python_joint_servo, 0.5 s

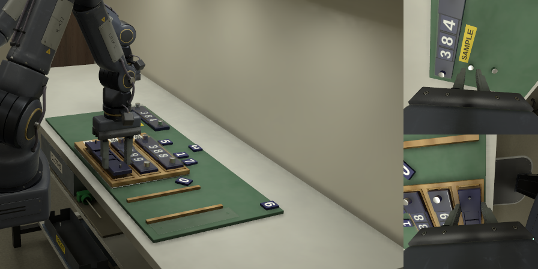R joints -47 42 -27 121 -1 29 115, 352 -69 54, 0 0 -100, -100 -1 0, 48. L joints 18 43 5 82 -29 54 -77, 533 342 56, 0 0 -100, -98 -18 0, 24. Torso joints 469. Base. Camera -213 -1474 726, 46 81 -36, 88 -48 6
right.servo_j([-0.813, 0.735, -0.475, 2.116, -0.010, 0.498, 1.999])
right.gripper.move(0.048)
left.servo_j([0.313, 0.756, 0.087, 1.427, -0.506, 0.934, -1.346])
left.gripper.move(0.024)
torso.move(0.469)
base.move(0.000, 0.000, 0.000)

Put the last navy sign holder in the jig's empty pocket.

right.servo_j([-0.796, 0.761, -0.464, 2.119, -0.002, 0.465, 1.992])
right.gripper.move(0.038)
